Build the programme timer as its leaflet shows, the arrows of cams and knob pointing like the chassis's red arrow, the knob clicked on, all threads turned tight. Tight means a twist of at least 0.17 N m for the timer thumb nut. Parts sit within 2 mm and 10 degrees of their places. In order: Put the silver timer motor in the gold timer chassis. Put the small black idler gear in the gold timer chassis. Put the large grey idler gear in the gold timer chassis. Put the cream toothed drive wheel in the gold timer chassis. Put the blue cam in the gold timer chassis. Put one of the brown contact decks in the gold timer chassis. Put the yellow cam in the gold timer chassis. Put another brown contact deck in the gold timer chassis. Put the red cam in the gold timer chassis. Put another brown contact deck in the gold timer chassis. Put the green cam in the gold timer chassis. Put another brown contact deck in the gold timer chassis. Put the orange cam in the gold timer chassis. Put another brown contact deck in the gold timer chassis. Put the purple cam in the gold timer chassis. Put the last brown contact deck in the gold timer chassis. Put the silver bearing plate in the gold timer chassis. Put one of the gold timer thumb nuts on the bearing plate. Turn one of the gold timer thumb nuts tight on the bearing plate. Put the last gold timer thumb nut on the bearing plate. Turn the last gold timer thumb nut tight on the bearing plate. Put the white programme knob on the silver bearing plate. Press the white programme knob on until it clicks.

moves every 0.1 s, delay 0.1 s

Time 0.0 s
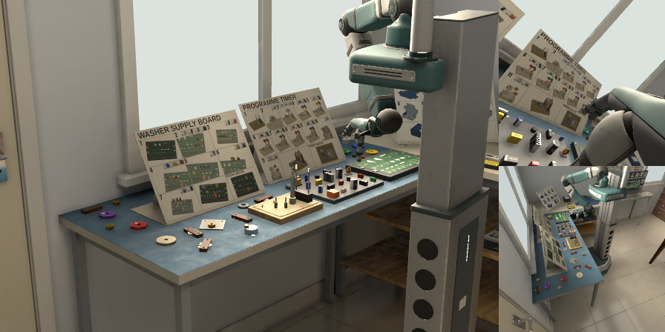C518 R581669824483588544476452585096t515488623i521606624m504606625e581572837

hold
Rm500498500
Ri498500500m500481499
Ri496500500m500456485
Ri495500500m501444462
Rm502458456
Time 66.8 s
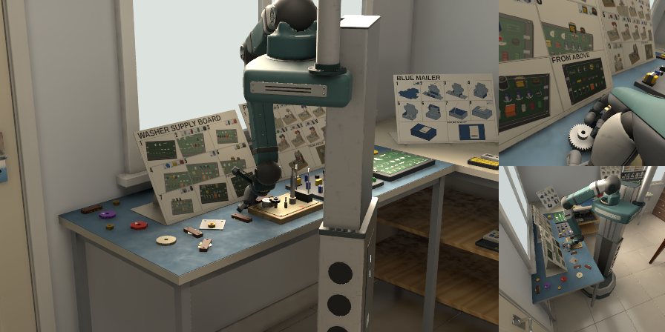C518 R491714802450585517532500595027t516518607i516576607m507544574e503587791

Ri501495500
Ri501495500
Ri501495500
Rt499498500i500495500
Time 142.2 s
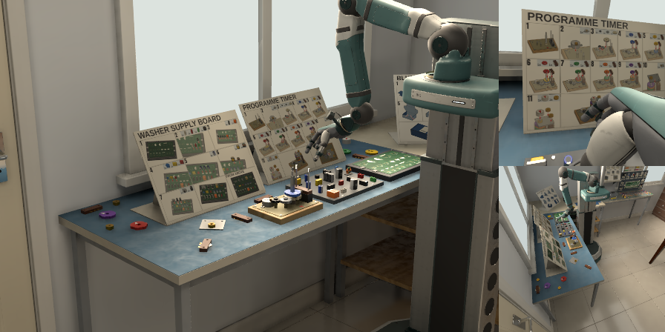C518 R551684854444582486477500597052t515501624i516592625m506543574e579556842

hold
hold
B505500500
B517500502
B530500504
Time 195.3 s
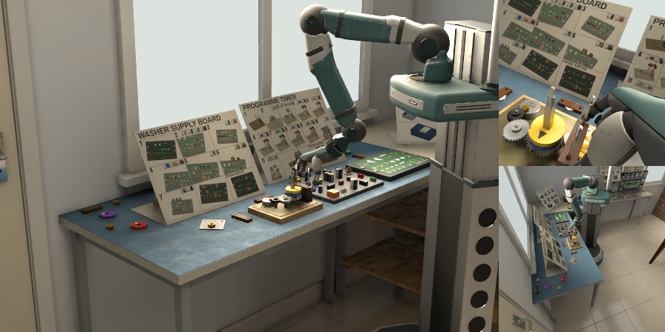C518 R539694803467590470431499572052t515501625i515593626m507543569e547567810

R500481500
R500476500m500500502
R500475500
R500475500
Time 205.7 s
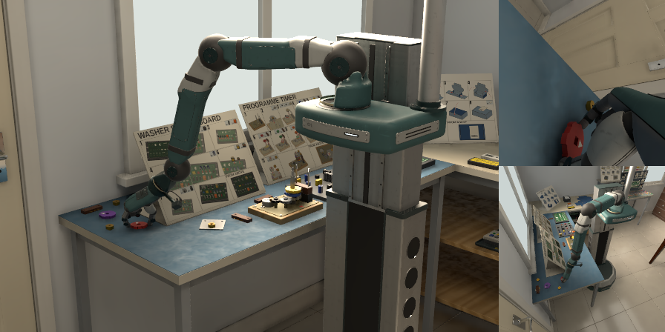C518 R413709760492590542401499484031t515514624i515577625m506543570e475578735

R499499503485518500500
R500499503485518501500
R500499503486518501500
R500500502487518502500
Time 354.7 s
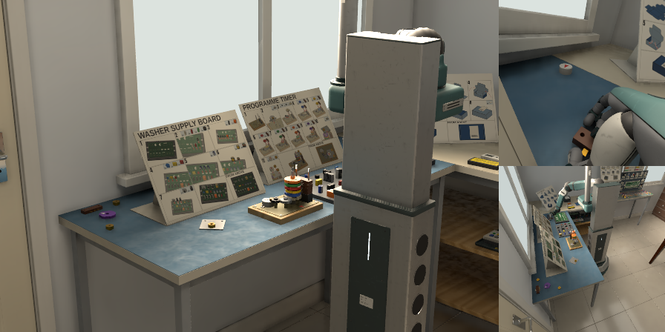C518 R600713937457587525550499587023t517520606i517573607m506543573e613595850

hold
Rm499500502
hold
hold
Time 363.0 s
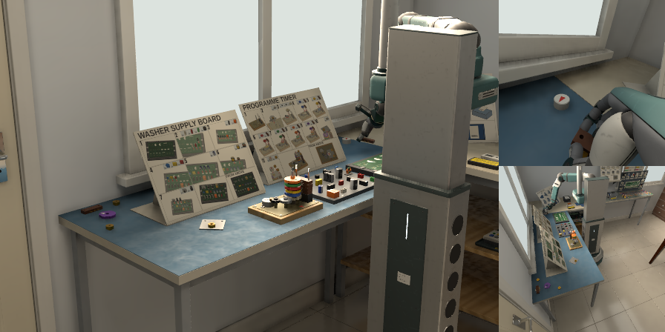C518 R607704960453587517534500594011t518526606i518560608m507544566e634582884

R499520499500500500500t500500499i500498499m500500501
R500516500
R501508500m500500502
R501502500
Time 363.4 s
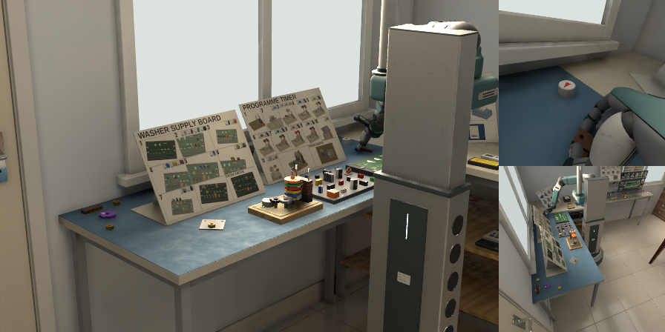C518 R606713960453587516533500594011t518526606i518560608m507544566e634591884

hold
R500500500
Rm500500501
Ri500499500m500500501
Rt500499500i500501500m500500499
Rt500496501i500503500m500500499
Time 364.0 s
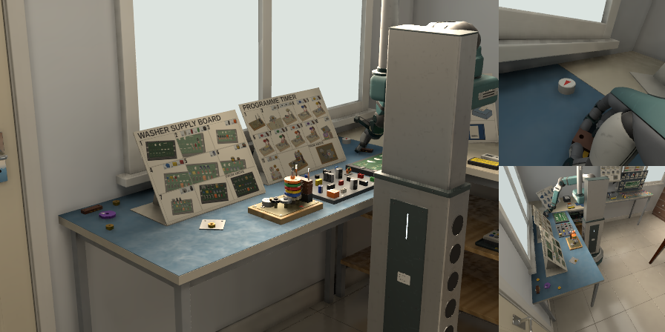C518 R606714960453587517533500594011t518526606i518560608m507544568e634592883

Rt499494501i499505500
Rt499494500i499510500m500500503
Rt499498500i499508500m500499505
Rm500500506
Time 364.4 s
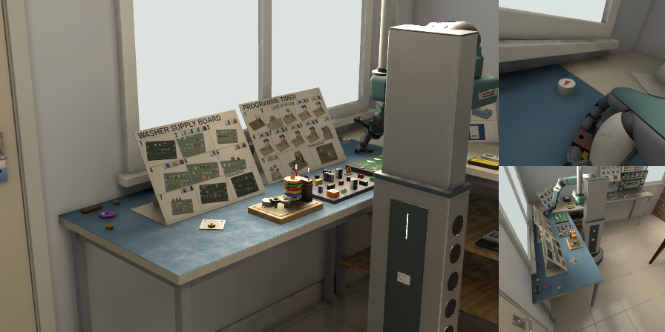C518 R606714960453587517533500594019t517521607i517566608m507544567e634592883

R500498500m500500504
R500489500
R500480500t500503500m500500502
R500476500
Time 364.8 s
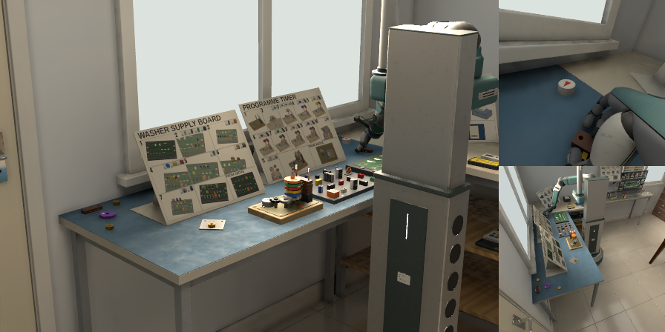C518 R606712960453587517533500594022t517520607i517571608m507544573e634590884

R500478499
R500487500
hold
hold
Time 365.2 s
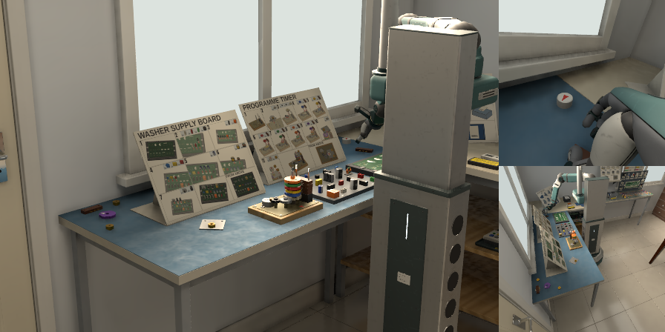C518 R606704960453587517533500594019t517523607i517571608m507544574e634581884

hold
R500499499
Rt500500501i500501502
Rt500495508i498508510
Rt502483516i498521517
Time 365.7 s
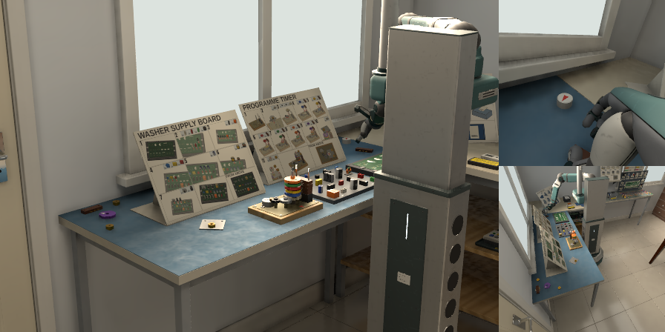C518 R606703960453587517533500594019t517523607i517571608m507544574e634581884

Rt500471515i499528513
Rt500471508i500522506
R500500500t499481501i501513500
Rt498492499i501506499
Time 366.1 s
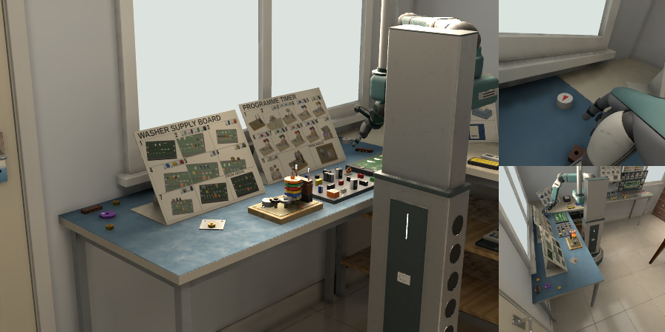C518 R606703960453587517533500594060t518496624i515600625m507544574e634581884

Rt498497499
Ri500501500
hold
R505497498500501501500t499516501i499489501
R514491493501504502500t500517502i500488502
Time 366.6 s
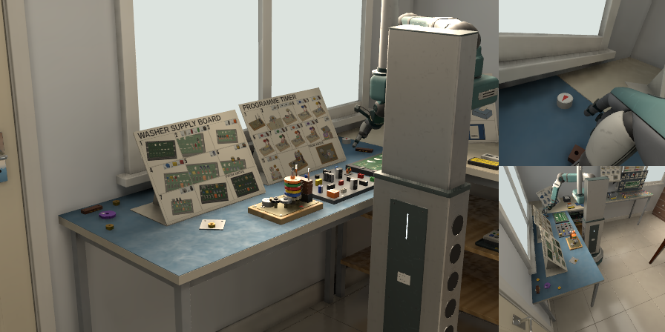C518 R606704960453587517533500594072t516488623i516605624m507544574e634581884

R524484488502506503500t500515501i500485501
R532478485502509504500t500512500i500487500
R532478485502509505500t500512500i500489500
R525482488501507504500t500513500i500489500
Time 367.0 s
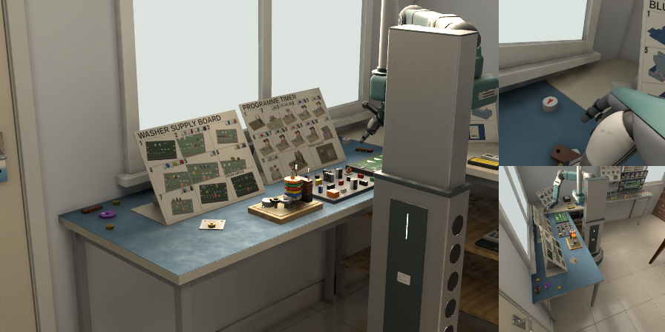C518 R615697956451584523541500591045t515506625i515588626m507544574e638573885

R516490492501504502500t500501500i500496500
R507496497t500503500i500496500m500500499
Ri500495500m499500500
hold
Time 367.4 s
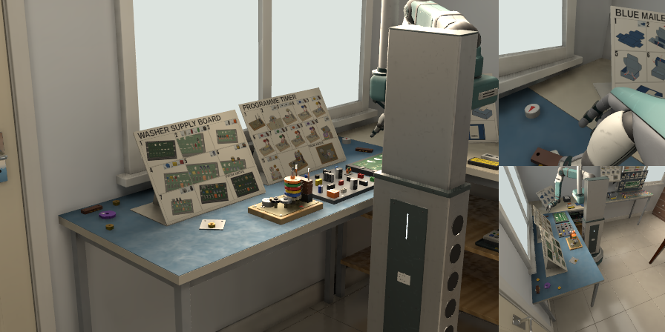C518 R622692952450582528548499588032t515514625i515579626m507544574e642567885

Rt500504500i500495500
Rt500502500
Rt500506499i500494499m501500499
R501500500t500502500i500497500m501500500
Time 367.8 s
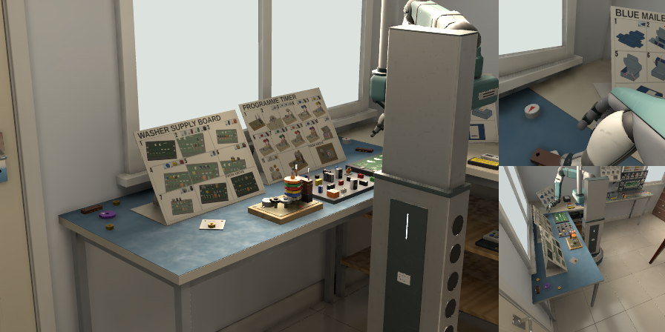C518 R622692953450582528548499588025t515518625i515574626m506544574e642567885

Ri500501500
Ri500502500m500500501
hold
hold
R496511500501502503500
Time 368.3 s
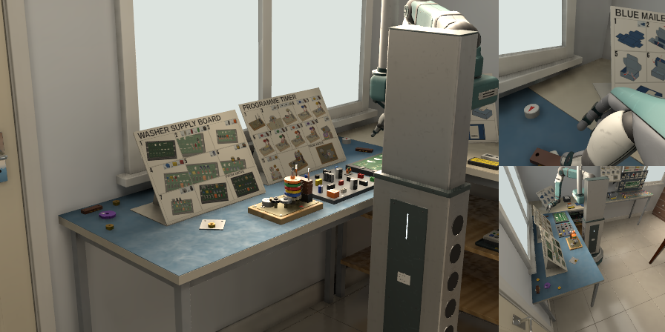C518 R622692953450582528548499588023t515520625i516573625m506543574e642567885

R492523499502503506500
R491530499503503506500
R493531499503502505500
R496527499
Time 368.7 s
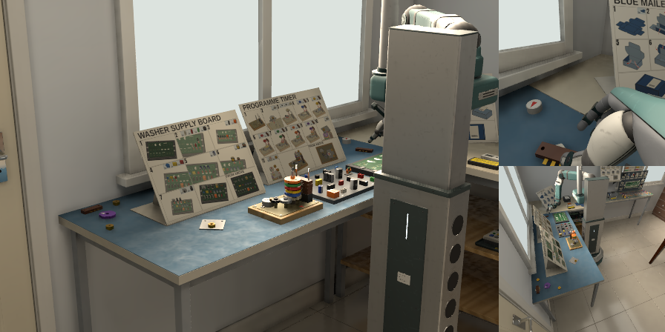C518 R620700953446578531550500586023t515520625i516573625m506544574e640577885

R499522499
R501512500
R501504500
hold
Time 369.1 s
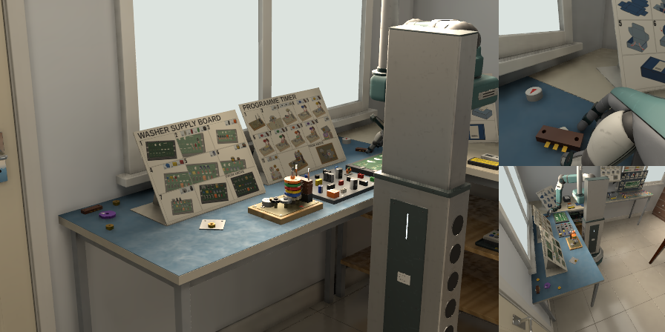C518 R618709952444576533551500586023t515520625i516573625m506543574e640587885

hold
Rt500506500i500496500
hold
Rt500506500
Rt500505500i500496500
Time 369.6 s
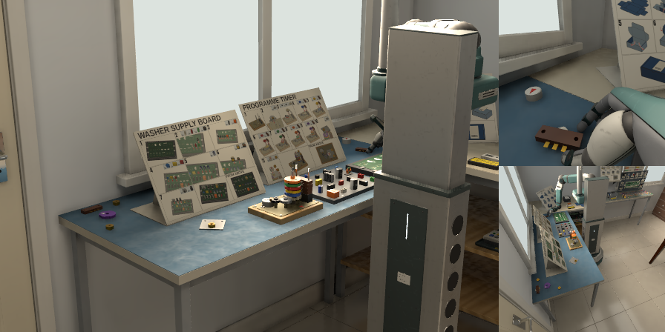C518 R618709952444576533551500586018t515524625i516570625m506543574e640587885

Rt500505500i500496500
Rt500505500
Rt500505500i500496500
Rt500505500i500496500
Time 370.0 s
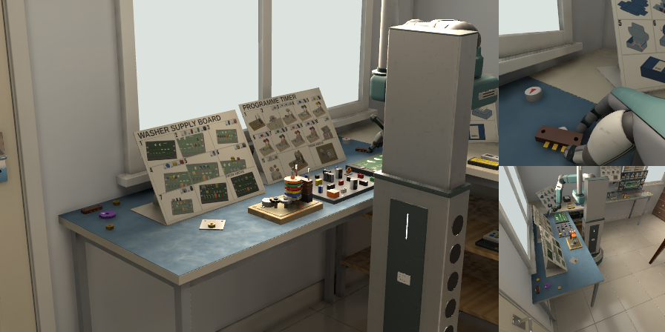C518 R619709952444576533551500586010t516530625i516566625m506543574e640587885

Rt500501499i500499500
Rt500502499i500499499m500500499
R500500501499498498500m500500498
R500499502497495493500t500503499i500497499m500500497
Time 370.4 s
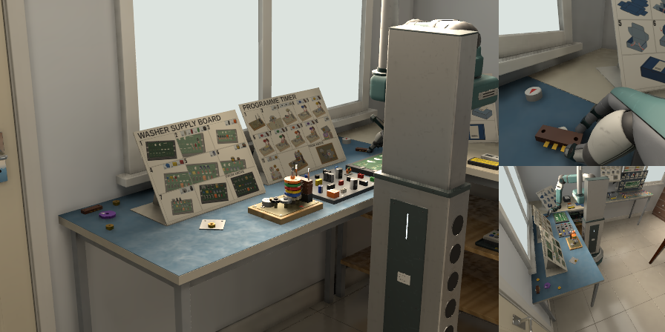C518 R619709952444576533551500586009t516531625i516566626m506544574e640587885

R500498504494491488500
R499498506493488485500
R499498506493485483500
R499498505494483483500
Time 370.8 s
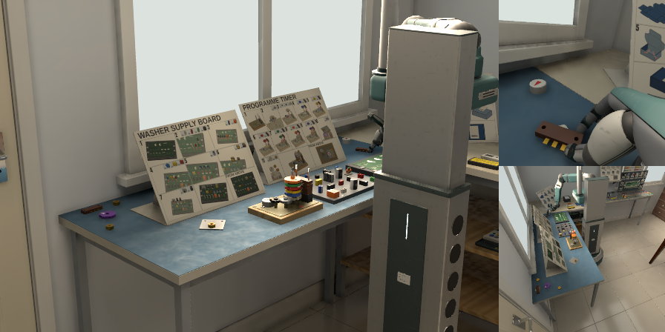C518 R619709954454586521541500591008t516531624i515565625m507544572e640583885

R498498506495482483500
R498498506496482484500
R498499505498481484500
R497499505499481485500
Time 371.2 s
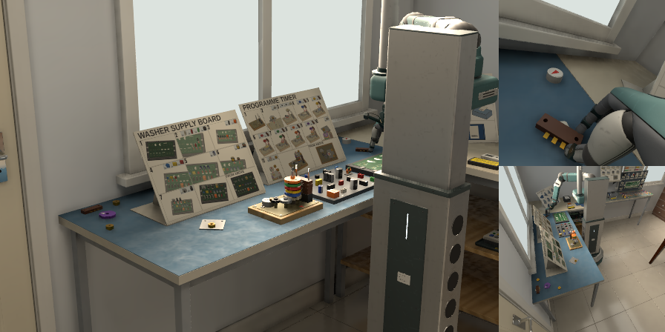C518 R619709955474596505516500599008t516531624i515565625m507544571e639581885

R496499505500481485500
R496499504501480486500
R496500504502480486500
R496500503503480486500
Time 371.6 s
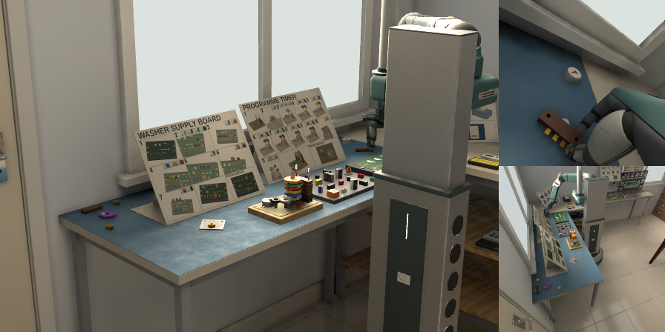C518 R618709957495600500487500599008t516531624i515565625m507544571e638581885

R496500503504480486500
R496500502505480487500t498503500
R495500502507480487500
R495500501508481487500
